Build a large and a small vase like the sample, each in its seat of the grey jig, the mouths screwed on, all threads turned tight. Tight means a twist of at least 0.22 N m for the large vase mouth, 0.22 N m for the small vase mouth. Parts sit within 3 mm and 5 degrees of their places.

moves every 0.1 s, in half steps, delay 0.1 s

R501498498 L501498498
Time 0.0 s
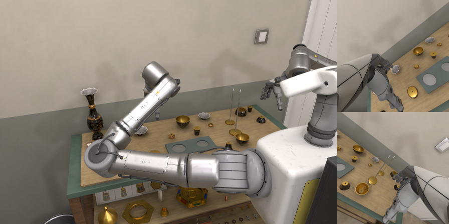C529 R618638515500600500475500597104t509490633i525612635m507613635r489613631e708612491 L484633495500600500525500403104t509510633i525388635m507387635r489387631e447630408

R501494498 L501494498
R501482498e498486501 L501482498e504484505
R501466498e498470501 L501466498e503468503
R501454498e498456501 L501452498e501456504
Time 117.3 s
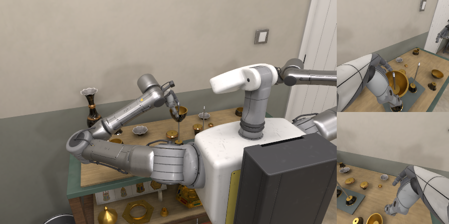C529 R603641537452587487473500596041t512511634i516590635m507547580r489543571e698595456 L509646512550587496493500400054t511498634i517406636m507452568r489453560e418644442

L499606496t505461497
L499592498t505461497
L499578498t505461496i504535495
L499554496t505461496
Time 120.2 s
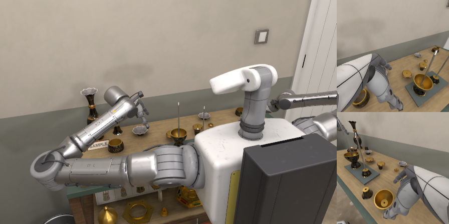C529 R598678525459586471441500581058t510500634i516602635m507547580r489543571e698609464 L471648502549587507513501401069t509507633i516391635m507453580r489457571e404639405

L416474465498486501500e494460425
L426474471498486501500
L439478475500488500500
L453484482500492500500
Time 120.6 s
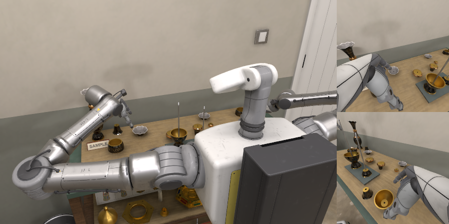C529 R598677525459586471441500581058t510500634i516602635m507547580r489543571e698609464 L452643495549586513525500403069t509507633i516391635m507453580r489457571e402629385

L467486486498494501500
L483492492
hold
hold
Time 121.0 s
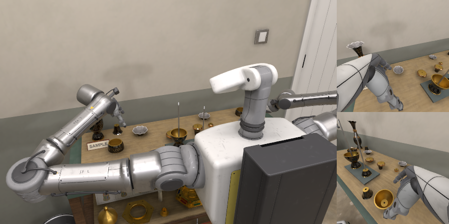C529 R598677525459586471441500581058t510500634i516602635m507547580r489543571e698609464 L448641493548586513527500404069t509507633i516391635m507453580r489457571e403626381

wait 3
L501498498
hold
hold
R492516492
R484534486
R481544484
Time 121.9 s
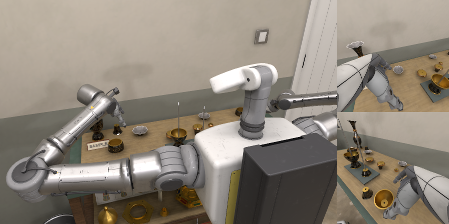C529 R598679525459587471441500581058t510500634i516602635m507547580r489543571e698610465 L448641493548587513527500404069t509507633i516391635m507453580r489457571e403626382

R481542484 L501498498
R484532486
R489522489t500501500i500498500
R496512493t501504500i500495500
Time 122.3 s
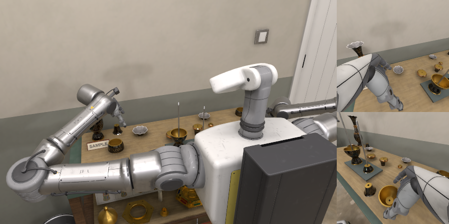C529 R594688522459586471441500581058t510500634i516602635m507547580r489543571e698618467 L448641493548587513527499404069t509507633i516391635m507453580r489457571e403626382

R499504496
R499500498t501504500i500495500
R499500498t501504500i500495500
Rt501504500i500495500
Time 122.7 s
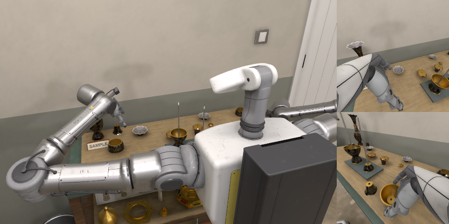C529 R593689521459586471441500581051t511504634i516597635m507547580r489543571e698619467 L448641493548587513527499404069t509507633i516391635m507453580r489457571e403626382

Rt501504500i500495500
Rt501504500i500495500
Rt501504500i499500500
Rt500507500i500493500
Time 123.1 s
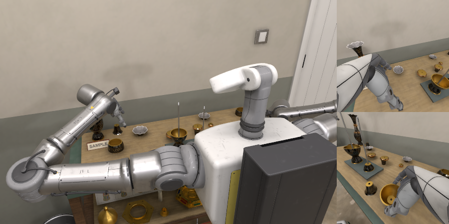C529 R593689521459586471441500581045t512508634i516592635m507547580r489543571e698620467 L448641493548587513527499404069t509507633i516391635m507453580r489457571e403626382

Rt501521498i502479498m500500497r500500497
Rt502533495i504465494
Rt502536493i503464492m500500496r500500497
Rt503537493i503463492m500500497r500500497
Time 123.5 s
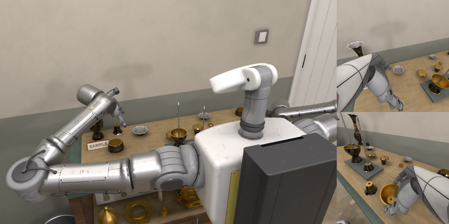C529 R593690521459586471441500581042t512510634i517590636m507547578r489543569e698620467 L448641493548587513527499404069t509507633i516391635m507453580r489457571e403626382

Rt503538493m500500497r500500497
Rt502537493m500500497r500500497
R499496498t503537493m500500497r500501497
Rt502538493m500500497r500501497
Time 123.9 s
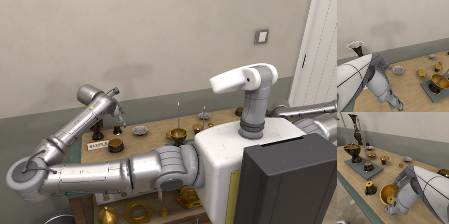C529 R593690521459586471441500581042t512510634i517589635m507547574r489543565e698620467 L448641493548587513527499404069t509507633i516391635m507453580r489457571e403626382

Rt502538493m500500497r500501497
Rt502538493m500500497
Rt502538493m500501497r500501498
R501490498t502538493
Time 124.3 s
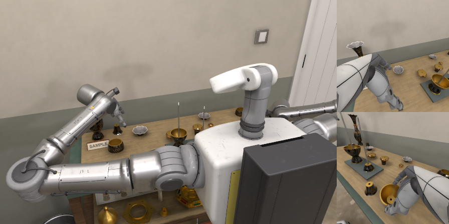C529 R593689521459587471441500581041t512510634i517589635m507547570r489545562e698619467 L448641493548587513527499404069t509507633i516391635m507453580r489457571e403626382

R499472498t502537493r500502499
R498450499t502537493m500501499
R494432500t502537493
R484416502t502537493
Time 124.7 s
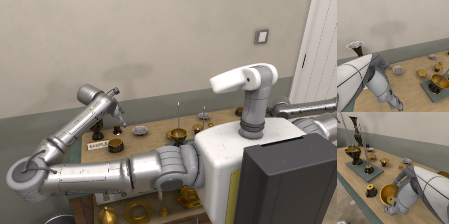C529 R592684521459587471441500581042t512510634i517589635m507548568r489547560e698616467 L448641493548587513527499404069t509507633i516391635m507453580r489457571e403626382

R472408506t502537493
R461404509t502537493
R453406509t502537493
R448408506t502537493
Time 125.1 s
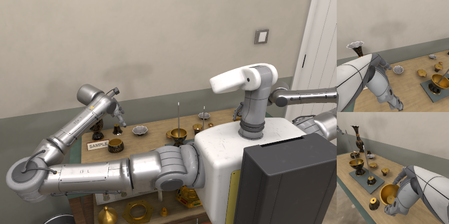C529 R587665523459587471441500581042t512510634i517589635m507549567r489547560e696610468 L448641493548587513527500404069t509507633i516391635m507453580r489457571e403626382

R445412503t502537493
R440414500t502537493
R435418497t502537493
R430422494t502537493
